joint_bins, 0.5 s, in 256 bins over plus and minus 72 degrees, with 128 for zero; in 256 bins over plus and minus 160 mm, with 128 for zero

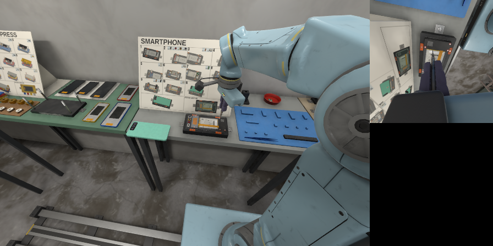R joints -28 4 -11 102 -26 88 59, 431 114 107, 0 -1 -100, -93 -36 0, 7. Torso joints 258. Base. Head 8 46. Camera 20 196 426, 69 10 -72, 14 -99 0

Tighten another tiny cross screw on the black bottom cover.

128 117 133 140 128 124 34 2 128 128 128 128 128 128
